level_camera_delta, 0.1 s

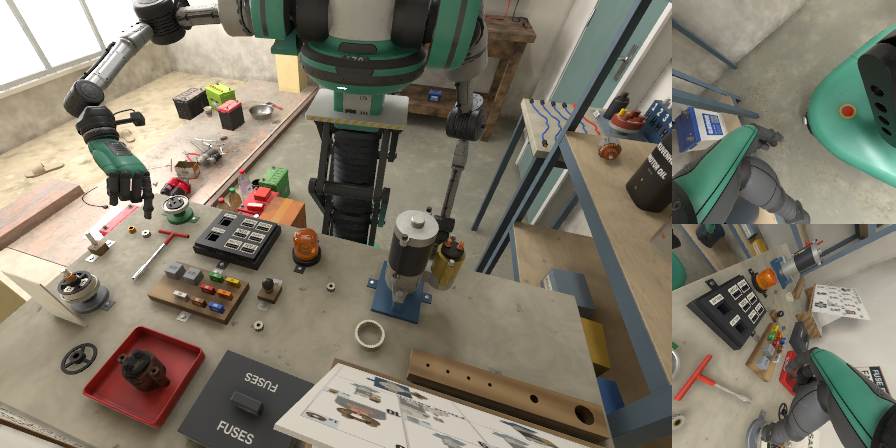R -431 442 502, -19 89 -41, 91 1 -41, 57, tips 15 -2 124, 15 97 126, 6 44 74, -10 40 66, -21 39 60. L 364 958 769, 11 88 46, 19 -48 86, 96, tips 15 12 123, 21 -106 124, 4 -106 125, -13 -107 122, -28 -104 102. Base. Camera 1447, 1 70 72, 100 -1 0

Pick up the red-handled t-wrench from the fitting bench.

R504514509508500497514t501490499i500509498m500500500r500500501l500500500 B500500500
